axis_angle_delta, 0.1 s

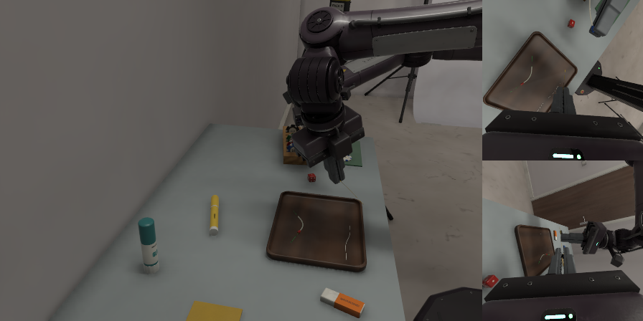R 591 152 133, -30 93 -19, 11 24 97, 4. L 561 274 112, -24 -32 -92, -77 -52 38, 1. Camera 591 947 462, 19 -87 -44, -98 -22 0

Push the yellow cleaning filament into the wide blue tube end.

right position: 0.0 0.0 0.0; gripper: 0.5
left position: -1.0 -1.7 1.1; rotation: -0.41 0.49 0.77 9.1; gripper: 0.5
